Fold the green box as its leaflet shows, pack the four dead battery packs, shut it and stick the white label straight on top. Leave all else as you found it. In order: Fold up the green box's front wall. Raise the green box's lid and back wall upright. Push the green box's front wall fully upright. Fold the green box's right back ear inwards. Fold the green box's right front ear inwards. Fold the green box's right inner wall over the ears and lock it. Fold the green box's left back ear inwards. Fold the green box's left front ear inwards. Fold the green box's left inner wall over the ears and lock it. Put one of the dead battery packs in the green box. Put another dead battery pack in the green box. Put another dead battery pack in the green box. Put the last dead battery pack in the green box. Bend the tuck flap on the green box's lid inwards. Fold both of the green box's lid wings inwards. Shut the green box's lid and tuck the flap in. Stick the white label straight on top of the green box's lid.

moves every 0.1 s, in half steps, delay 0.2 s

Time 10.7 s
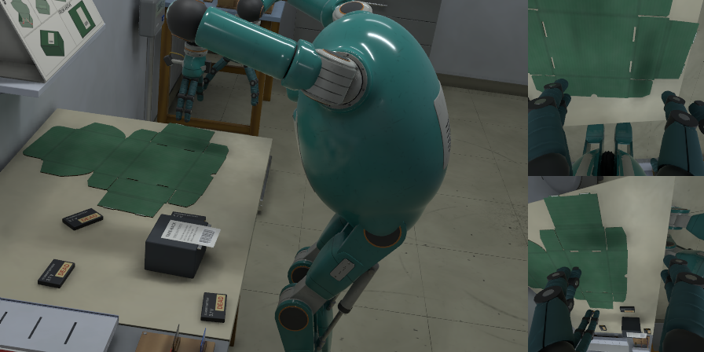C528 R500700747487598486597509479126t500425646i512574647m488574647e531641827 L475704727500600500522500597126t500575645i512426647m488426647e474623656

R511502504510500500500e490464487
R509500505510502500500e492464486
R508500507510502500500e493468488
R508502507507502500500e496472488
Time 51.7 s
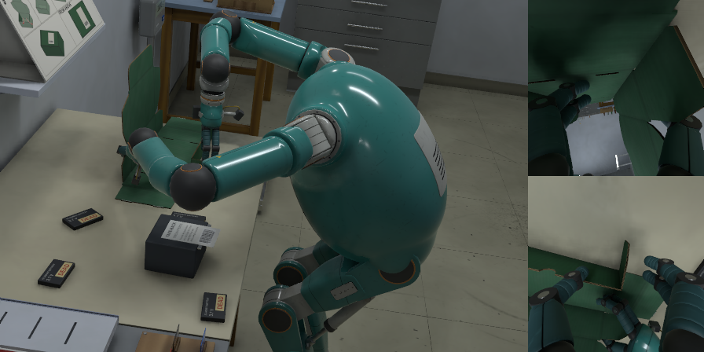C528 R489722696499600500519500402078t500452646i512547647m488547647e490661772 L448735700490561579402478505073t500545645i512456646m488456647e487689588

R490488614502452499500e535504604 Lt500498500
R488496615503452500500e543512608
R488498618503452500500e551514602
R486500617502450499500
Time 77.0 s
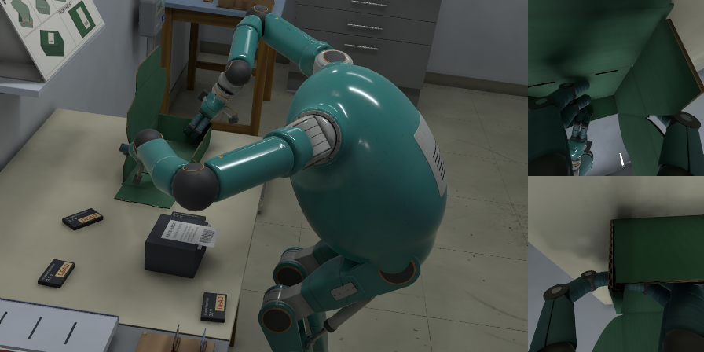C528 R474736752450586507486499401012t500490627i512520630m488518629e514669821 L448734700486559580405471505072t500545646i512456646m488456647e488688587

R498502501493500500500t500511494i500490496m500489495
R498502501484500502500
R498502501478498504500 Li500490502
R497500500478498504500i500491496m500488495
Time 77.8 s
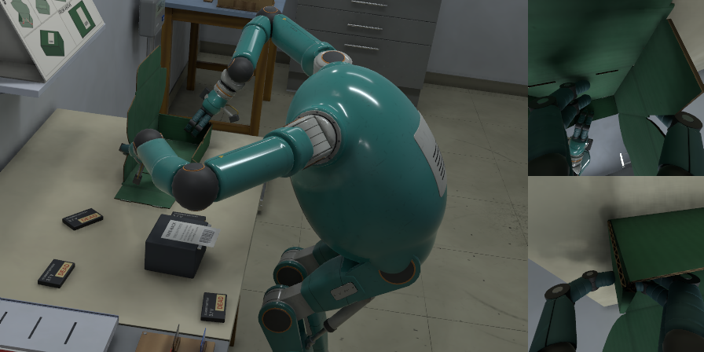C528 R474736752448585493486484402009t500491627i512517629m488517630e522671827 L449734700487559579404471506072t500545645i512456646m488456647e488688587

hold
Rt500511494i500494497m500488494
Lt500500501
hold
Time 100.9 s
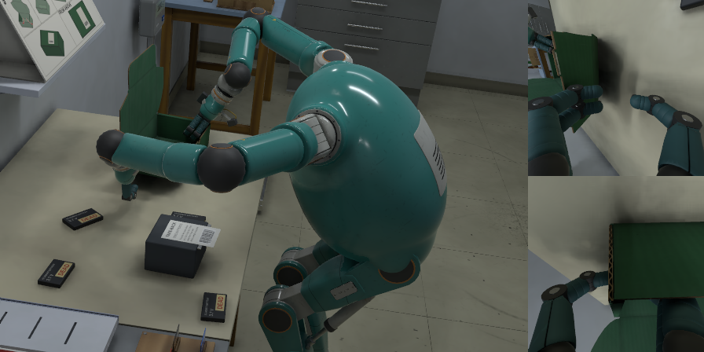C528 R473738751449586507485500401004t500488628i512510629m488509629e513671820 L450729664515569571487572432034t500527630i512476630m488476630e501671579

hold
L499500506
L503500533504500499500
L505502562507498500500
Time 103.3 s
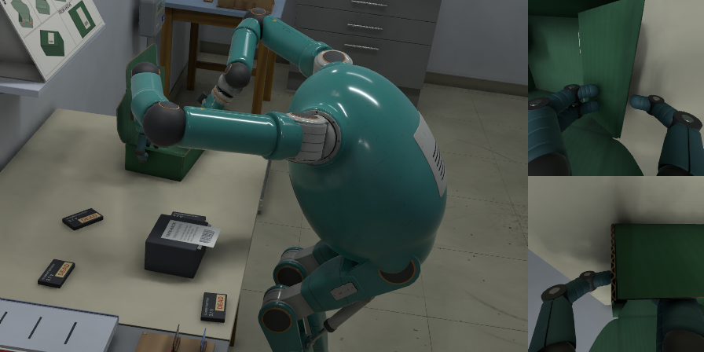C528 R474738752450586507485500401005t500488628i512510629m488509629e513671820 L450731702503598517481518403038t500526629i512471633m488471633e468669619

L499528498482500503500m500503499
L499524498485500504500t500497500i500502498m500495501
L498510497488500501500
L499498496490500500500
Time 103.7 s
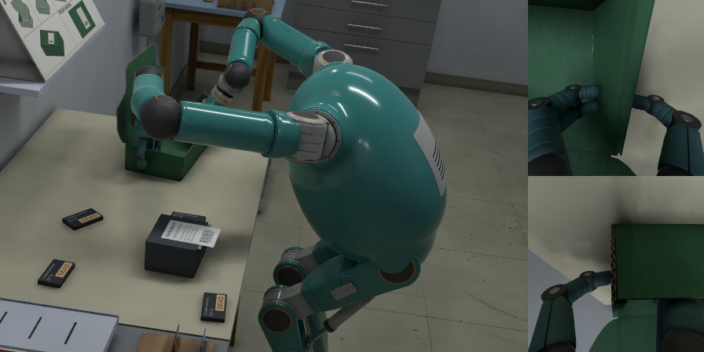C528 R474738751450586507485500401005t500488628i512510629m488509629e513671820 L450736701501600506481506402036t500526629i512473631m488472632e466669625

L498494494t500498500i500501500
L497494492498500501500t500498500i500501500m500499500
L497496490i500501500
L497498490i500501499
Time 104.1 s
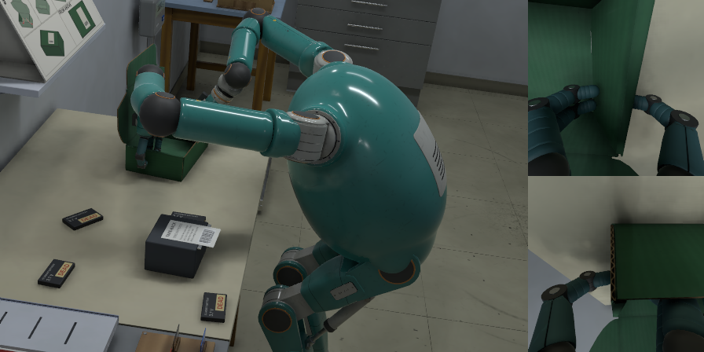C528 R474738751449586507485500401005t500488628i512510629m488509629e513671820 L450736700501600500481500402037t500523630i512471631m488467633e465668628

L497500492
L498502494i500498500
hold
Lt500501499i500502499m500503499
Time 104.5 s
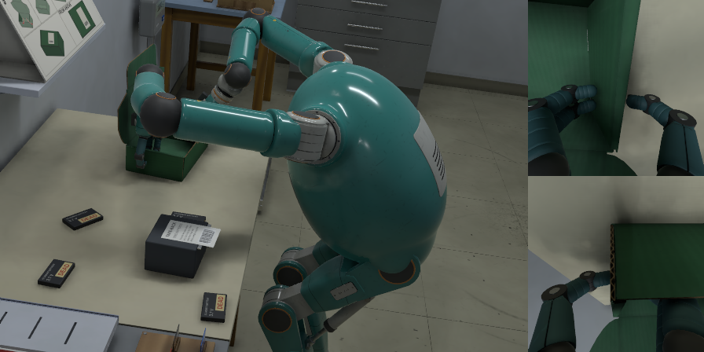C528 R473738751449586507485500401005t500488628i512510629m488509629e513671820 L450735699500600500481500402038t500522630i512468632m488466633e466668626

hold
hold
hold
Lt500501500
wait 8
L499500498502500499500
L497500500504500499500t500501501i500499500m500499500
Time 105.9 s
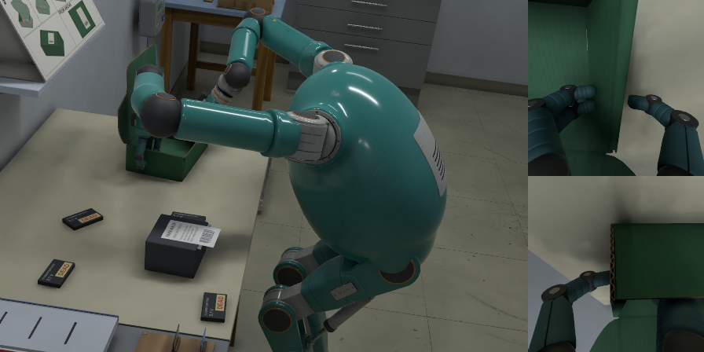C528 R473738751449586507485500401005t500488628i512510629m488509629e513671820 L450735698500600500481500402039t500523629i512468631m488467633e466668626

L498500501504500499500t500500501
L500502500504500499500
L499502498506500498500
L499502498506500498500i500501500m500501500
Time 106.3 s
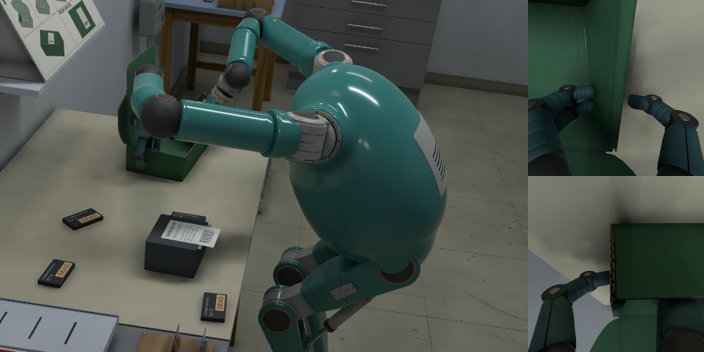C528 R473738751449586507485500401004t500488628i512510629m488509629e513671820 L450735699501600503481503402040t500524629i512467631m488466633e466668625

L500502500506500498500
L498500501506500498500t500503500i500503500m500503500
L498500501506500498500t500501499i500504499m500504499
L499500498504500499500m500504499
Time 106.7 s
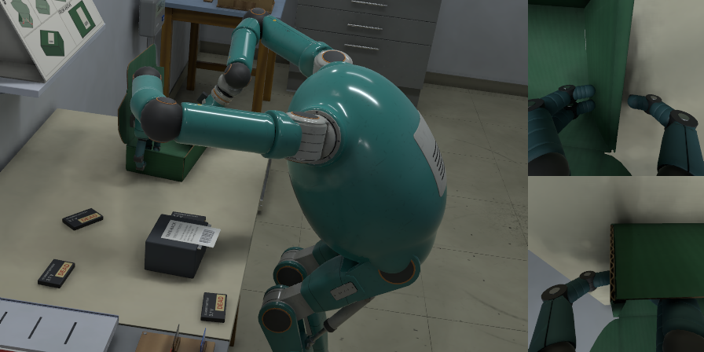C528 R473738751449586507485500401004t500488628i512510629m488509629e513671820 L450735699502600507481508402041t500523630i512467631m488465633e467669622

L499502498506500501500
L499502498507500500500
L499502498506500498500
L499500498506500498500
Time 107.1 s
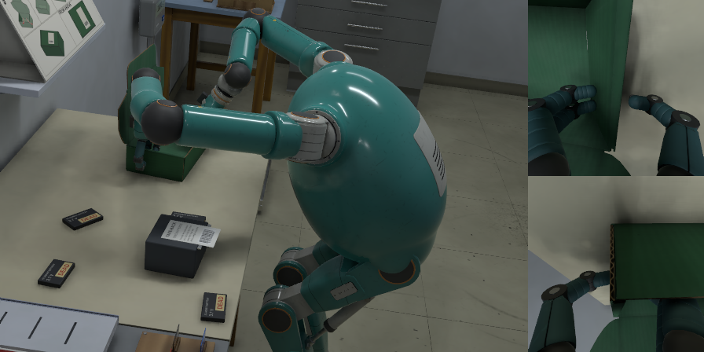C528 R473738751449586507485499401004t500488628i512510629m488509629e513671820 L450735699502599512481512403040t500525629i512468631m488467632e467670620

L499500498506500498500
L500500500504500499500
hold
hold
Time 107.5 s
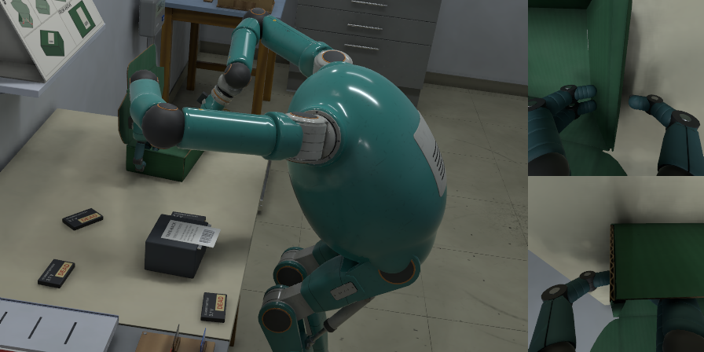C528 R473738751449586507485499401004t500488628i512510629m488509629e513671820 L450735699504599516481517403040t500524629i512469631m488467632e468670618

hold
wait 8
L495504504493502500500
L492508506485502504500
L496510508482502503500
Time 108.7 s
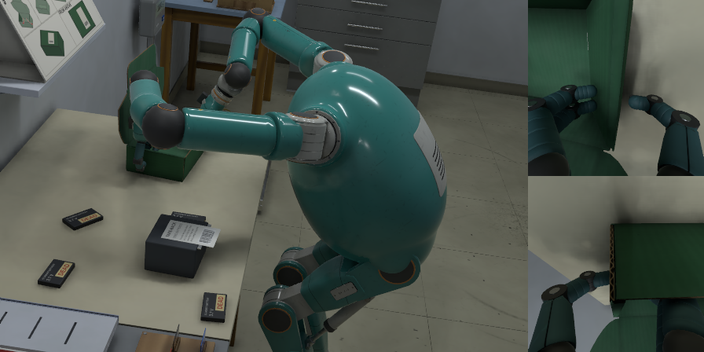C528 R473738751449586507485500401004t500488628i512510629m488509629e513671820 L449735699504599515480515403039t500524629i512469630m488468632e468670619

L499508508482502503500
L499506506487500503500
L500504503494500502500m500501500
hold
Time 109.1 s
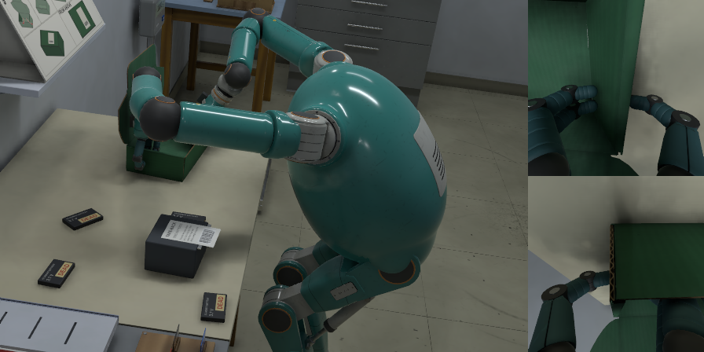C528 R473738751449586507485500401004t500488628i512510629m488509629e513671820 L449737700501600504479504402038t500524629i512470630m488469632e466670625

L500502500498500501500i500501500
L499502498
L498502497
L498500494502500499500
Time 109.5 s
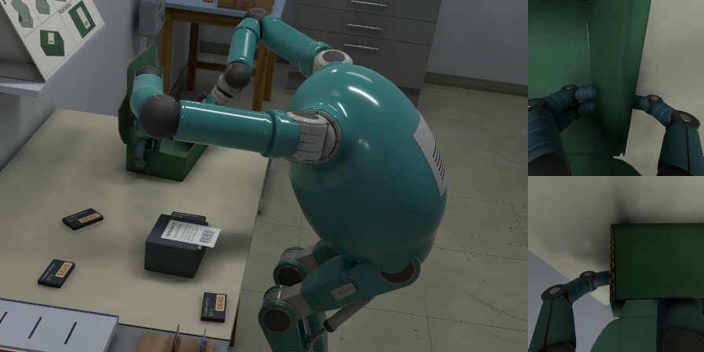C528 R473738751449586507485500401004t500488628i512510629m488509629e513671820 L449737700500600502479502402038t500524629i512470630m488469632e465669627

L498500494504500499500
hold
hold
hold
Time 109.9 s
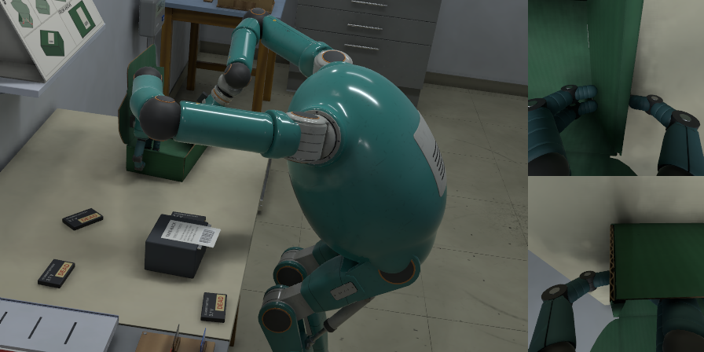C528 R473738751449586507485499401004t500488628i512510629m488509629e513671820 L449737700501600503479503402039t500524629i512469631m488468632e466670625

hold
hold
Li500502499
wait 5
L501502504
L501504512
L501504512
L502504509
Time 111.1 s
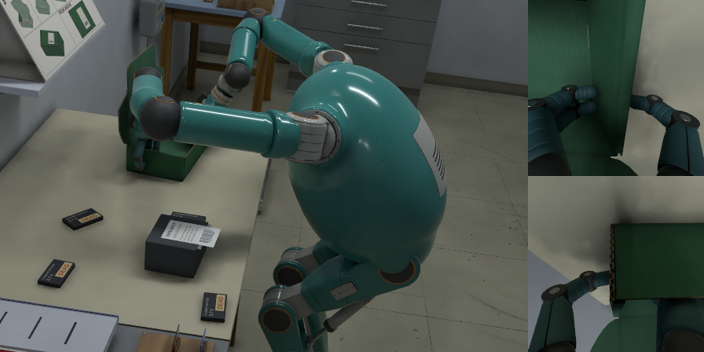C528 R473738751449586507485500401004t500488628i512510629m488509629e513671820 L449737700501600503479503402038t500524629i512470630m488469632e466670625

L501502504502500499500
Lt500498499m500501499
L500500503t500497499i500501500m500502499
L500500503498500501500i500502500
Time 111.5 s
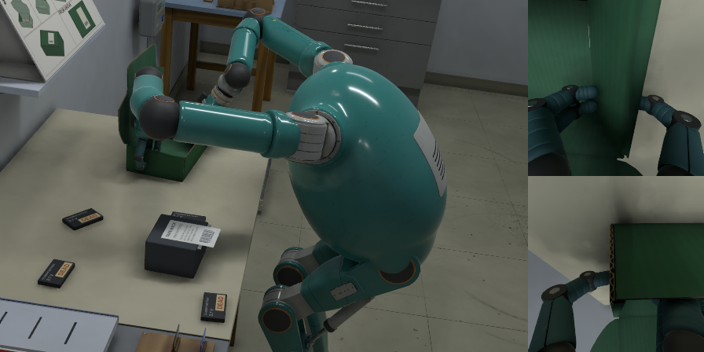C528 R473738751449586507485500401004t500488628i512510629m488509629e513671820 L449737702501600504479504402039t500526629i512470630m488469632e465670627

Lt500496499m500502500
Lt500495499i500504500m500503499
Lt500494498i500504499m500503498
Lt500494498i500504499m500504498
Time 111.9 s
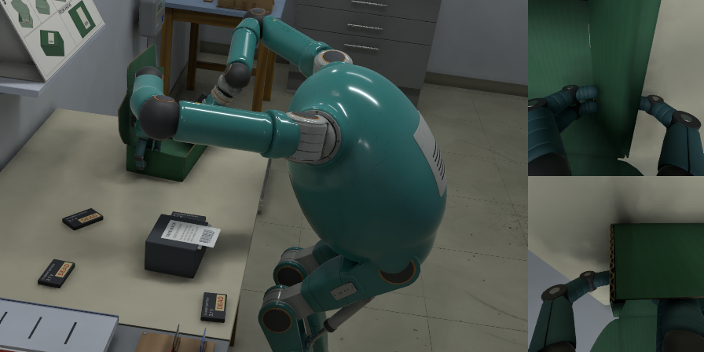C528 R473738751449586507485500401004t500488628i512510629m488509629e513671820 L449737702501600503479504402038t500525629i512471630m488470631e465670627

Lt500493498i500504499m500504498
Li500504499
Lt500492497i500505499m500503499
Lt500492497m500503500
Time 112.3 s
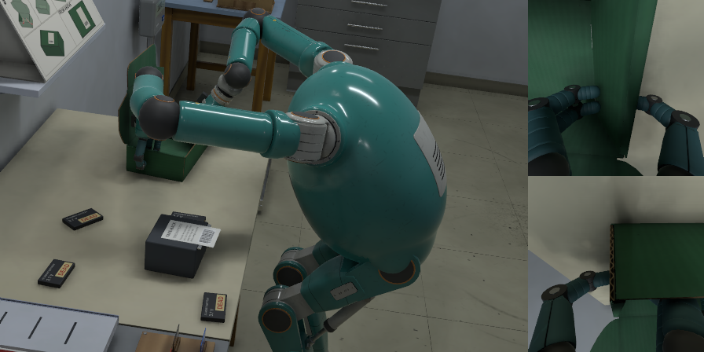C528 R473738751449586507485500401004t500488628i512510629m488509629e513671820 L449737702501600503479503402033t500523629i512474629m488474629e465670627

Lt500491496i500505498m500504499
Lt500490496i500505498
Lt500489495i500505498m500504499
Lt500489495i500505499m500504499
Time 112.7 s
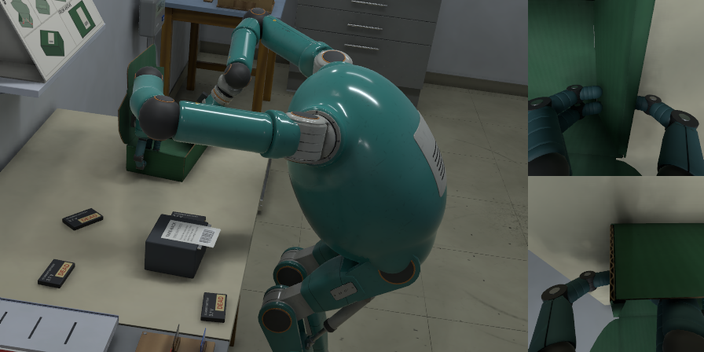C528 R473738751449586507485500401004t500488628i512510629m488509629e513671820 L449737701501600503479503402029t500522629i512476629m488476629e465670627

Lt500488495i500505499m500504499
Lt500488495i500506499m500504500
L502504506t500487494m500504499
L502510506t500487493i500506498m500505499
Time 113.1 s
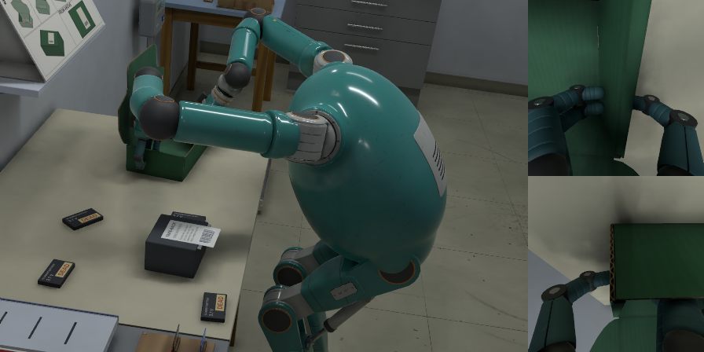C528 R474738751450586507485500401004t500488628i512510629m488509629e513671820 L449737701501600503479503402024t500520628i512479628m488479629e465670627

L502514506t500487494i500506498m500505499
L502516506t500487494i500506498
L502520506i500507498m500505499
L502524503i500508497m500507497
